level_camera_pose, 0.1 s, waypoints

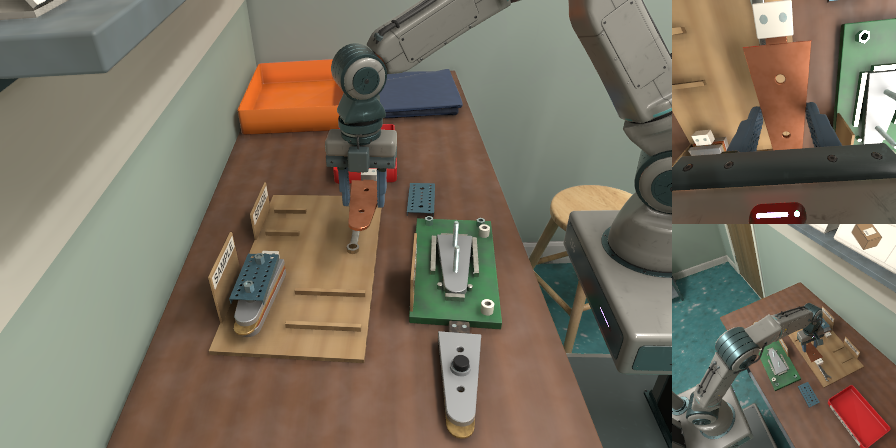R 12 507 791, -1 100 0, 99 1 -17, 49. Base. Camera 617, -4 58 82, 100 7 0
R503627448499600500599501483049 B500500500

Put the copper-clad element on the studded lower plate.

R525626436499600500599501483045
